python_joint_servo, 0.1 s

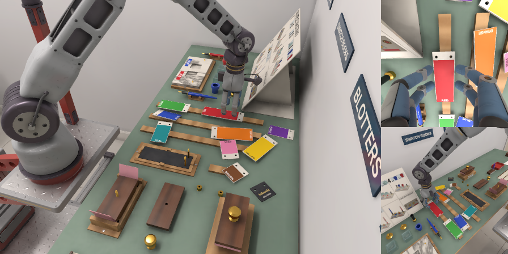R joints -41 38 94 0 47 130, 746 392 897, 0 1 -100, 1 -100 -1, 42, tips 18 -29 147, 18 29 147, -18 29 147, -18 -29 147. Torso joints 384. Base. Camera 845 -433 1498, -22 73 -65, 96 29 0
arm.servo_j([-0.710, 0.666, 1.645, 0.005, 0.824, 2.269])
arm.gripper.move(0.042)
arm.move_thumb(0.018, -0.029, 0.147)
arm.move_index(0.018, 0.029, 0.147)
arm.move_middle(-0.018, 0.029, 0.147)
arm.move_ring(-0.018, -0.029, 0.147)
torso.move(0.384)
base.move(0.000, 0.000, 0.000)

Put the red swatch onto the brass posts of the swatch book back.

arm.servo_j([-0.708, 0.674, 1.642, 0.005, 0.818, 2.266])
